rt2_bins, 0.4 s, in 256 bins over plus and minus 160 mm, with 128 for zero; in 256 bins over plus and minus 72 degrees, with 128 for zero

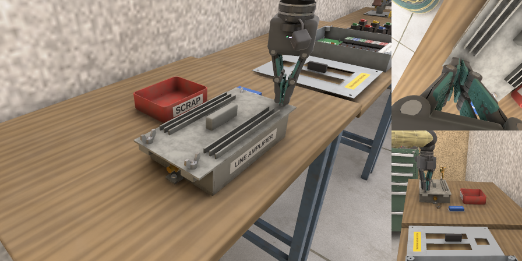R 604 -333 90, 0 0 -100, 99 14 0, 3. Camera 466 253 352, 44 -73 -52, -86 -51 -1

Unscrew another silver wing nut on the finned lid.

0 128 128 129 128 128 107 175
